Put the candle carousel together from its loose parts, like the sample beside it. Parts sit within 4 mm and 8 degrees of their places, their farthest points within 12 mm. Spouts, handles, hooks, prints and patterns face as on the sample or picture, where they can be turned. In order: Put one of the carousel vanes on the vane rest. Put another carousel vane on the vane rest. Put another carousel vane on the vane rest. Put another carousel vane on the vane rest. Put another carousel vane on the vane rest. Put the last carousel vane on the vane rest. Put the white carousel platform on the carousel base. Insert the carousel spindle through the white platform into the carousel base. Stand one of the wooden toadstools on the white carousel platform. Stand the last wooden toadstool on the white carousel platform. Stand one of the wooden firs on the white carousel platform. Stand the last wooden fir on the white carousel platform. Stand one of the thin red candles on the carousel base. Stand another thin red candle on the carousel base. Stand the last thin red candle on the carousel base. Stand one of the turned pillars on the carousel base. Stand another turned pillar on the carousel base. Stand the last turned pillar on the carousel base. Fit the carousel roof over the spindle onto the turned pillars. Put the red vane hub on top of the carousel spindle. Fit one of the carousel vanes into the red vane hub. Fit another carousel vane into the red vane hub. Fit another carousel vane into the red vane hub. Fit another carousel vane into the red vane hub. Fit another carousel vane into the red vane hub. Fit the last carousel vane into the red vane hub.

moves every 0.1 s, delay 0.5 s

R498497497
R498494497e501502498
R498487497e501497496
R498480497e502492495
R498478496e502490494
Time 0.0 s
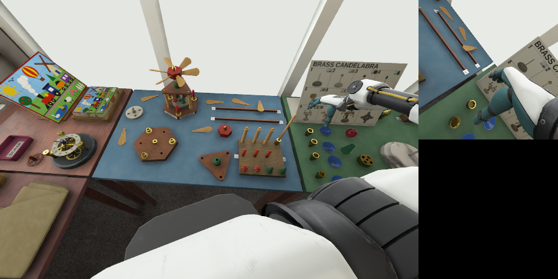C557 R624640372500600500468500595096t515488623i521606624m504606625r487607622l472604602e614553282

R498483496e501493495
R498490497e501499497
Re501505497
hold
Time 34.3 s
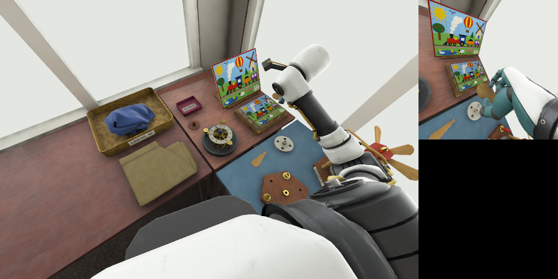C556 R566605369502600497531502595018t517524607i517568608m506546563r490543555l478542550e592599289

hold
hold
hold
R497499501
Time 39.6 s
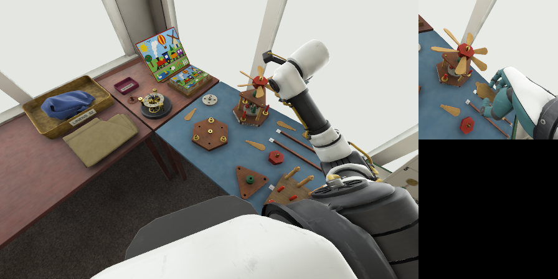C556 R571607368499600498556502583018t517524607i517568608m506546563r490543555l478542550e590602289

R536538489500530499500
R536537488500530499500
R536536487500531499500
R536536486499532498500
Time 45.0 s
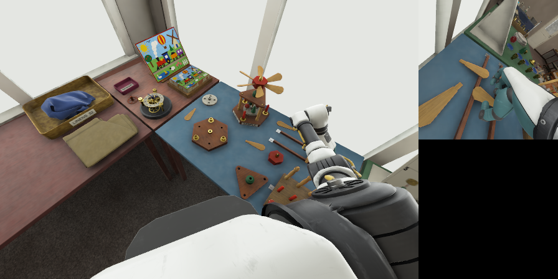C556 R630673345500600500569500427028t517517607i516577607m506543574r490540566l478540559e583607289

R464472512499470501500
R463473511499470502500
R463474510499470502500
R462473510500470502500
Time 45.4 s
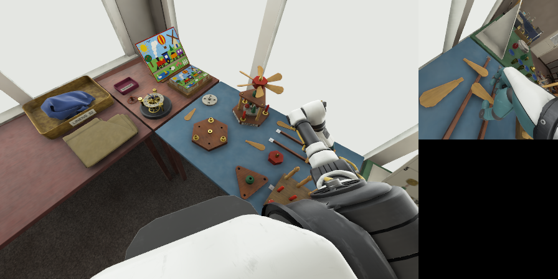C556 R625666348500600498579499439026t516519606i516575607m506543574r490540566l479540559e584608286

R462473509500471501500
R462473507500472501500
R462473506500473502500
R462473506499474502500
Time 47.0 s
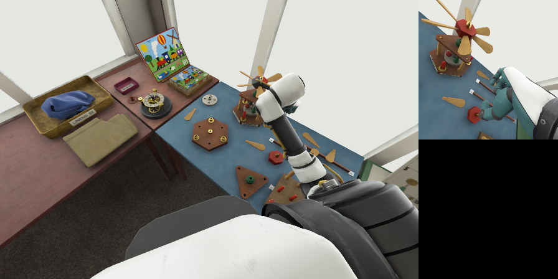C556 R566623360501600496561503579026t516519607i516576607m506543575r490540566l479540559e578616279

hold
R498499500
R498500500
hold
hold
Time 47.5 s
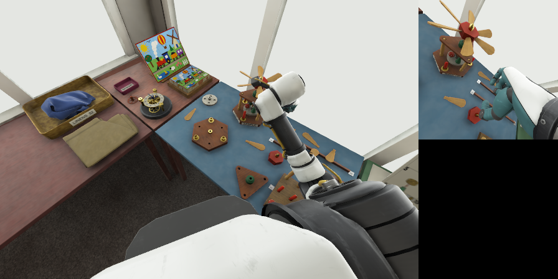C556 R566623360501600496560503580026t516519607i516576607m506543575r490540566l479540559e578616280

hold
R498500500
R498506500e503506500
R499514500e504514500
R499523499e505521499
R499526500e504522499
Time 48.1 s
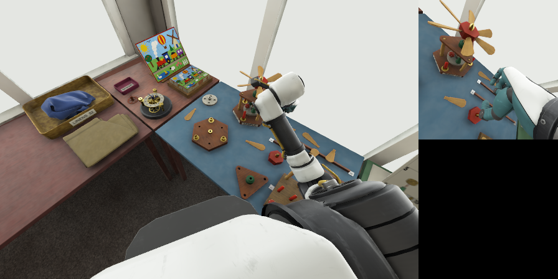C556 R566623360501600496560503580026t516519607i516576607m506543575r490540566l479540559e577617280

R499523500e504521499
R499520499e505519501
R498517499500500500500e506518502
R498519500e506519501
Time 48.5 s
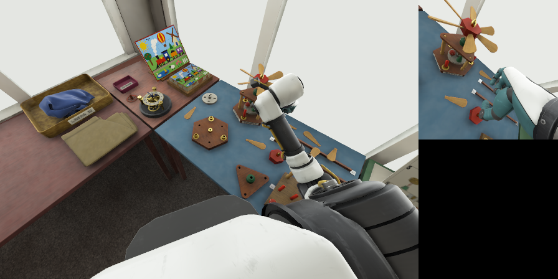C557 R566624360501600496560503580026t516519607i516576607m506543575r490540566l479540559e577616279

R499520500e506518501
R499517500e508517501
R499511499e510514504
Re508507504
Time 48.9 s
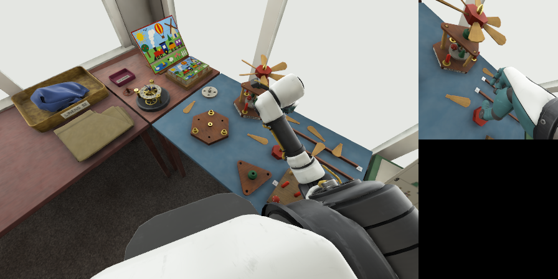C557 R566625358501600496561503580026t516519607i516576607m506543575r490540566l479540559e578616277

hold
hold
hold
hold
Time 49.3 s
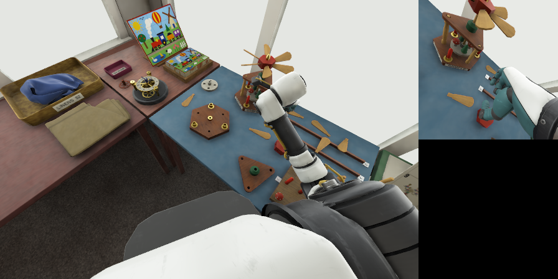C558 R567624357501600495561503580026t516519607i516576607m506543575r490540566l479540559e580614276

R513497507502506500500
R529495516503513500500
R541494520501519500500
R546495521500522501500
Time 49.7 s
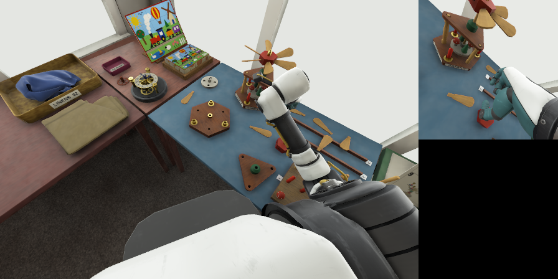C558 R567622356501600496561503580026t516519607i516576607m506543575r490540566l479540559e582614276

R548498520500524502500
R550500518499525502500
R550503512499526502500
R550505506499527501500
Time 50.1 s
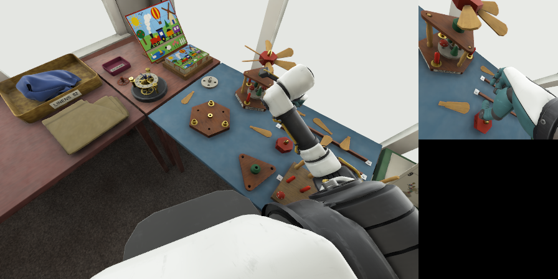C558 R575621360500600498570502571026t516518607i516576607m506543575r490540566l479540559e587610277

R552509499498527501500
R550513492498527501500
R548516485497526500500
R545517480496525499500
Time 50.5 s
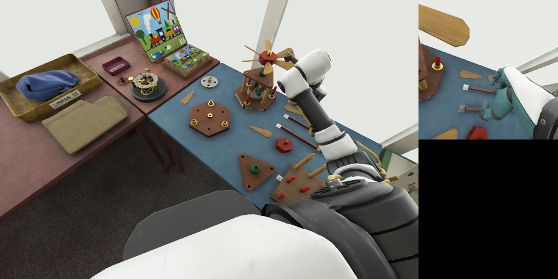C558 R596621368496600497591505542026t516518607i516576607m506543575r490540566l479540559e593600284

R542519475495525498500
R539520471495525498500
R537519467495525498500
R534518465495524498500
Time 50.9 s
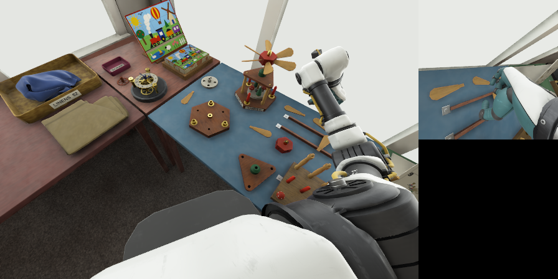C558 R618626367492600496600509503026t516518607i516576607m506543575r490540566l479540559e595595288

R530518464495522498500
R525517465496520498500
R518513471497516498500
R511510478498512499500
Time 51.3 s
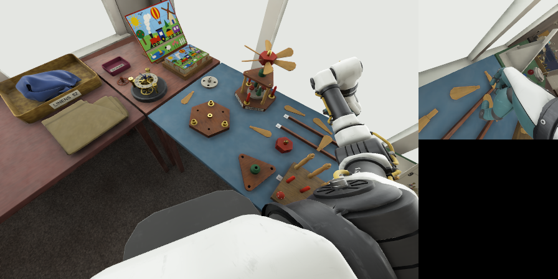C558 R636635356491599492594506466026t516518607i516576607m506543575r490540566l479540559e596592289

R506506486499507499500
R503503491499504499500
R501500494
hold
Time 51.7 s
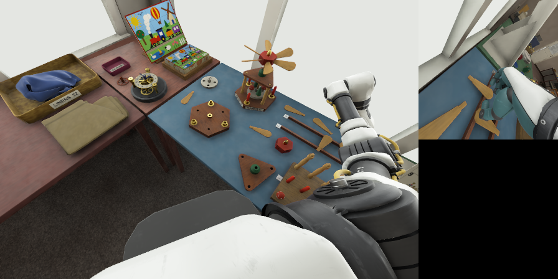C558 R649643342490599489578501438026t516519607i516576607m506543575r490540566l479540559e597591289

R498498498
hold
hold
hold
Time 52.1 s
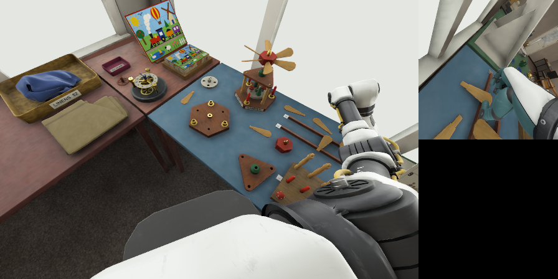C558 R652646337489599488572499430026t516518607i516576607m506543575r490540566l479540559e597591290

hold
hold
R498497497
hold
R499497497
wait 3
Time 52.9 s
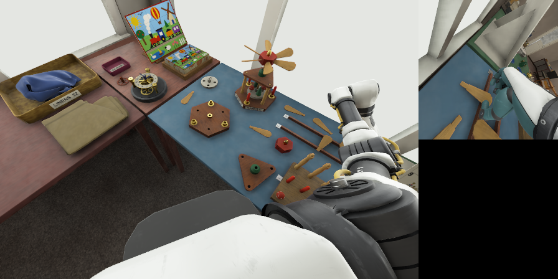C558 R652646337490599488572499430026t516518607i516576607m506543575r490540566l479540559e597591289

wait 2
R497506498500501500500
R496515497
R496516498
R498512498
R498508498
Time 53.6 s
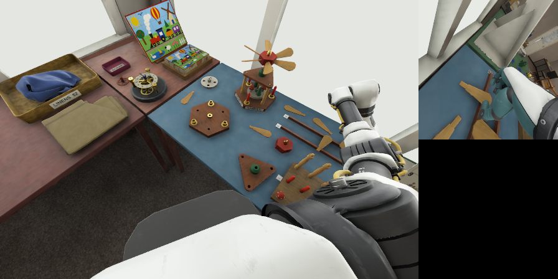C558 R652646336489599488572499430026t516518607i516576607m506543575r490540566l479540559e598591289

R498505498500500500500
R498501498
R498499498
hold
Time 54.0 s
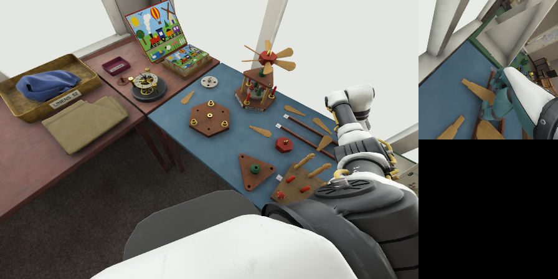C558 R651651336489599488571499430026t516518607i516576607m506543575r490540566l479540559e595593291

Rt500505500i500495500
hold
Ri500495500
Ri500495500
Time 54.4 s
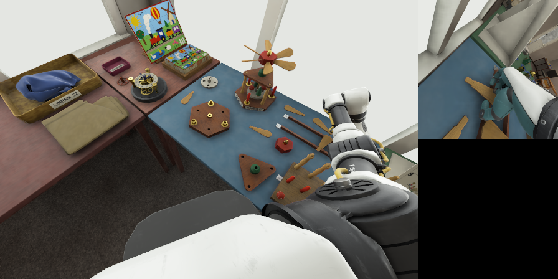C558 R651655336489599487571499430026t516518607i516576607m506543575r490540566l479540559e592594293

Ri500495500
Rt501502500i501495500
Rt501503500i501495500
Rt500500499i500499500
Rt500502499i500497499m500500498r500500499
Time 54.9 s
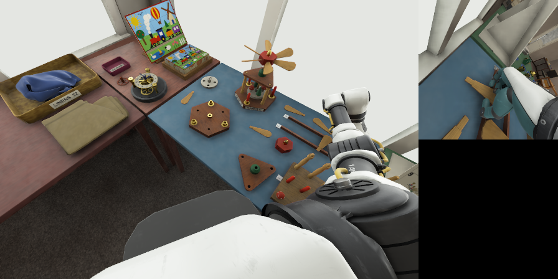C558 R651655336489599487571499430019t517523607i517571607m506543575r490540566l479540559e592594293

Rt500505498i501495497m500500497r500500497l500500497
R498496498m500500497
R498493498t500506498i501493497m500500497r500500497
R499488498m500500497r500500497l501500498
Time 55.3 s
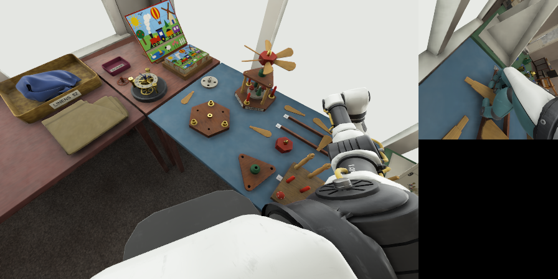C558 R651655336489599487571499430016t517524607i518566608m506543575r490540566l479540559e592594293

R499483498m500500497r500500497l501501498
R499479498m500500497r500500497l500501498
R498478497
R498482497m500500497r500500497l500500498
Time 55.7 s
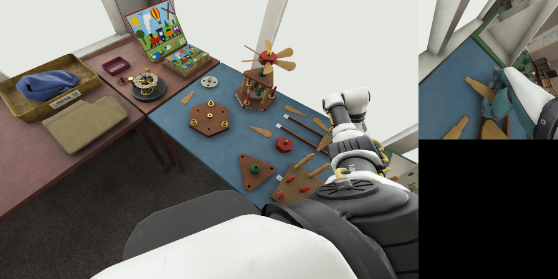C558 R651655336489599487571499430016t517524607i518567608m506543572r490540564l479540557e593594293

R498490498
Rm500500497r500501498l500501498
hold
hold
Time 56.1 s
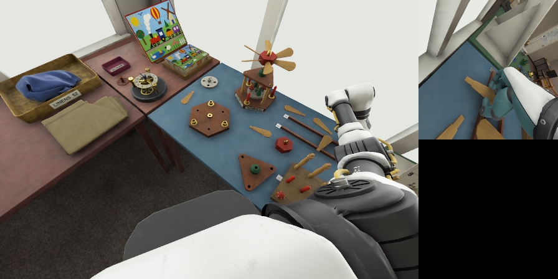C558 R651648336489599487571499430016t517524607i517567608m506544568r490540560l479541554e597591289

R495489510502494503500m500501499r499501499l500500499
R491481522505488506500
R486476529507484507500
R481477529506483507500m500501499r500501499
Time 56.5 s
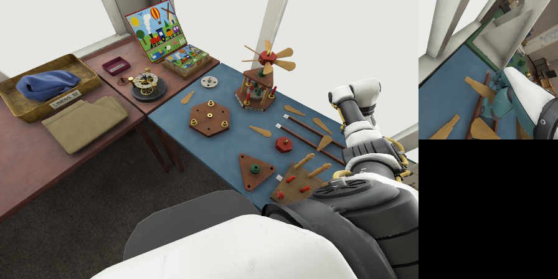C558 R651645336489599488571499430016t517524607i517567608m506544565r491540558l479541552e599590288

R478477529506482506500
R475478527506482504500
R472478526506482502500
R470480524506482501500
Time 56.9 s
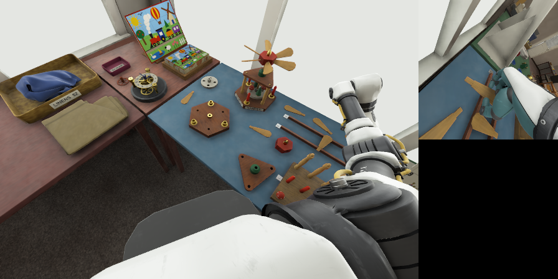C558 R649640343485598490579506438016t517524607i517567608m506544563r490542557l478541551e599588289

R468481523506482500500
R467481521505481499500
R465481519505481499500
R462482517505481498500
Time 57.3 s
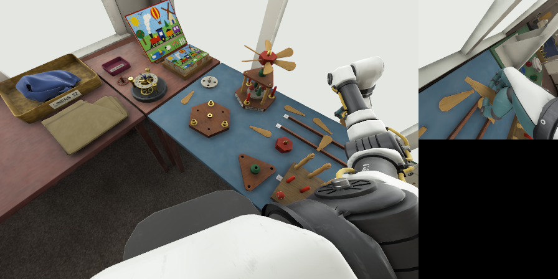C558 R641632355480598494590516459017t517524607i517567608m506545563r490542556l478541551e599587290

R460484513505481497500
R459485510506481497500
R459488505505481497500
R458490500504481496500
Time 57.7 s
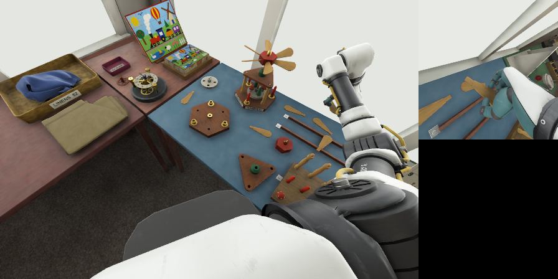C558 R626624366482598496598518491017t517524607i517567608m506545563r490542556l478541551e597589291

R456493495503480496500
R457497490502480496500
R459503484501480496500
R462508479500481496500
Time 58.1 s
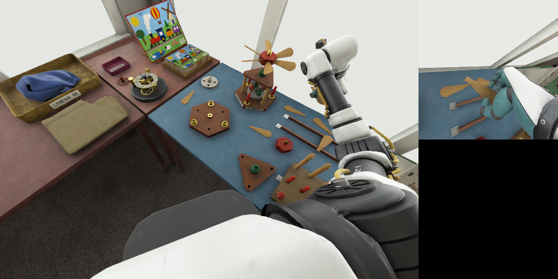C558 R611618372486599499598514516017t517524607i517567608m506545563r490542556l478541551e596592290

R466514476498482497500
R470519477497483498500
R473525480496484498500
R476529483496485498500t499506497i501493498r500501500
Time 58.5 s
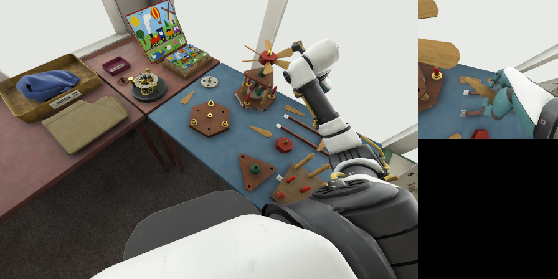C558 R592616370494600501588505547017t517524607i517567608m506545563r490542556l478541551e594599285

R480528487496488499500
R485522491496491500500
R491512495
R496503498499498500500
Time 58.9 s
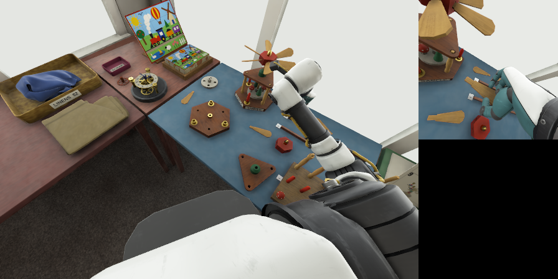C558 R580622361498600498575503566017t517524607i517567608m506545563r490542556l478541551e593604278

hold
hold
hold
hold
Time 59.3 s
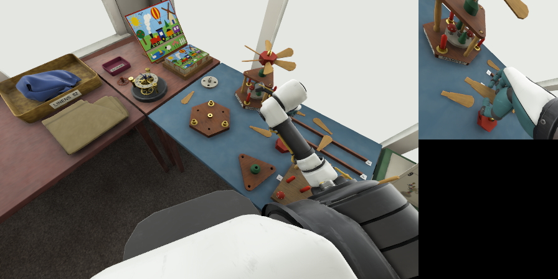C558 R571634355501600491560506579016t517525607i517567609m506545563r490543556l478541551e584615270

R499498501
R500499501
hold
R499499500
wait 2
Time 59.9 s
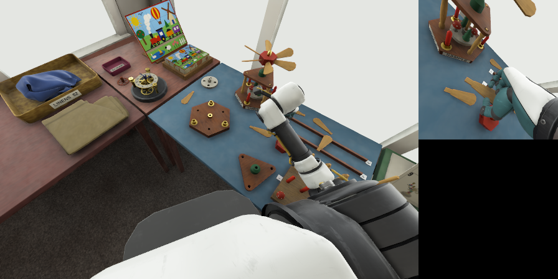C558 R571635355501600491560507580016t517525607i517567609m506545563r490543556l478541551e584615270

R499496499
R499490500e502491500
R499482500501500500500e499484499
R499474500e499478499
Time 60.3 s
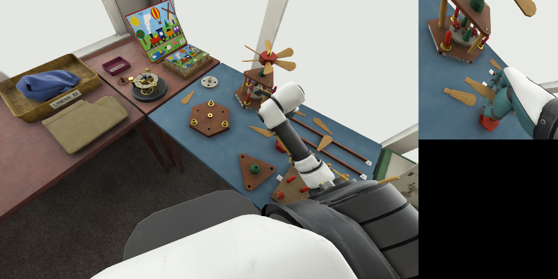C558 R571635355501600491560507580016t517525607i517567609m506545563r490543556l478541551e584615271

R499472499e501476500
R499473499e500476501
R499476499e499477500
R499479499e499478499
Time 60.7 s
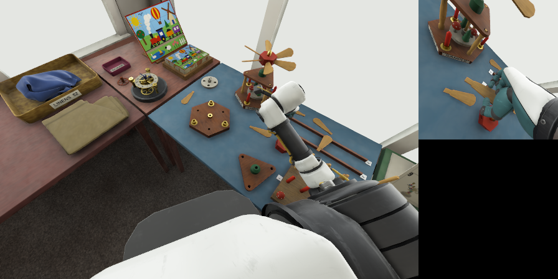C558 R571634356501600491560507580016t517525607i517567609m506545563r490543556l478541551e584613271

R499480500e499479499
R499481500e499480499
R499481499e500480499
R499485499e499481497
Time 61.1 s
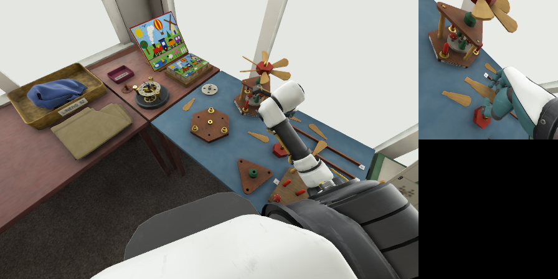C557 R570633358501600492560506580016t517525607i517567609m506545563r490543556l478541551e582614274

R499492499e499487497
hold
hold
hold
